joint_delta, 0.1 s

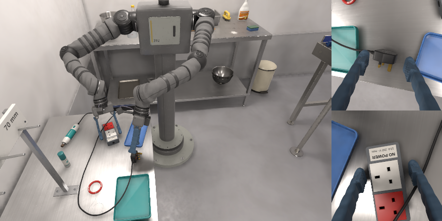R joints 55 60 -70 104 -138 72 2, 573 -307 27, 38 16 -91, 39 -92 1, 81. L joints 74 -10 -81 45 -139 73 -61, 696 -165 75, 37 -26 -89, -91 7 -40, 66. Camera 1264 -26 783, -75 1 -66, 3 100 -2

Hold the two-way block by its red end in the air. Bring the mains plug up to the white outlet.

R477549506554505487516502 L483440512372516448463500
